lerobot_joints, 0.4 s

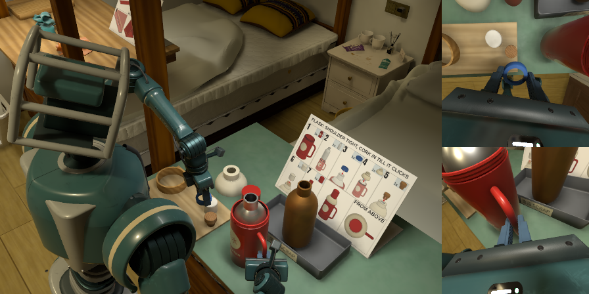R joints -16 38 -7 116 70 -41 -44, 405 -185 108, 58 64 -50, 75 -67 0, 12. L joints 96 27 -114 117 -102 67 77, 380 66 171, 11 -4 -99, -25 -97 1, 48. Torso joints 490. Base. Camera -194 -727 1156, 49 60 -63, 77 -63 0
{"right_j1.pos": -16.0, "right_j2.pos": 37.6, "right_j3.pos": -7.1, "right_j4.pos": 116.2, "right_j5.pos": 70.3, "right_j6.pos": -40.9, "right_j7.pos": -44.3, "right_grip.pos": 11, "left_j1.pos": 96.3, "left_j2.pos": 26.9, "left_j3.pos": -113.9, "left_j4.pos": 116.6, "left_j5.pos": -101.6, "left_j6.pos": 66.6, "left_j7.pos": 77.4, "left_grip.pos": 44, "t1.pos": 489.8, "forward.pos": 0.0, "left.pos": 0.0, "turn_left.pos": 0.0}

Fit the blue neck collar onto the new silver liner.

{"right_j1.pos": -16.0, "right_j2.pos": 37.6, "right_j3.pos": -7.2, "right_j4.pos": 116.2, "right_j5.pos": 70.0, "right_j6.pos": -40.9, "right_j7.pos": -44.4, "right_grip.pos": 0, "left_j1.pos": 102.7, "left_j2.pos": 17.6, "left_j3.pos": -105.3, "left_j4.pos": 114.5, "left_j5.pos": -96.0, "left_j6.pos": 74.3, "left_j7.pos": 93.2, "left_grip.pos": 35, "t1.pos": 489.9, "forward.pos": 0.0, "left.pos": 0.1, "turn_left.pos": 0.0}
